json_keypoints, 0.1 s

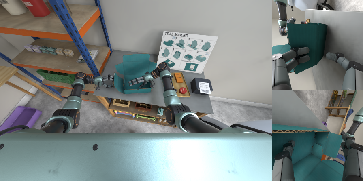R 516 3 76, -19 80 -57, -31 50 81, 126, tips 0 -72 147, 12 74 146, -12 74 147. L 546 174 64, 10 -93 -36, -4 35 -93, 39, tips 0 29 129, 12 -28 130, -12 -27 131. Base. Head 0 60. Camera 114 1 688, 50 0 -86, 0 -100 0
{"right": {"points": [538.5, -93.7, 144.4, 537.9, -34.0, 17.2, 493.1, 39.0, 135.6], "thumb": [0.0, -71.8, 146.7], "index": [11.5, 73.8, 146.4], "middle": [-11.5, 73.6, 147.0]}, "left": {"points": [534.5, 285.9, 107.1, 544.8, 184.9, 36.5, 547.1, 163.9, 92.1], "thumb": [0.0, 28.8, 129.1], "index": [11.5, -28.0, 130.4], "middle": [-11.5, -27.5, 130.6]}, "base": [0.0, 0.0, 0.000], "head": [0.001, 1.047]}

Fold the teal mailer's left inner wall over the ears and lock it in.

{"right": {"points": [539.0, -94.6, 127.8, 536.2, -31.6, 2.2, 492.6, 38.0, 123.0], "thumb": [0.0, -97.9, 131.8], "index": [11.5, 73.3, 146.9], "middle": [-11.5, 73.6, 147.1]}, "left": {"points": [539.7, 244.7, 118.9, 548.9, 151.4, 38.3, 552.0, 124.9, 91.2], "thumb": [0.0, 28.9, 129.0], "index": [11.5, -28.6, 130.4], "middle": [-11.5, -27.1, 130.6]}}
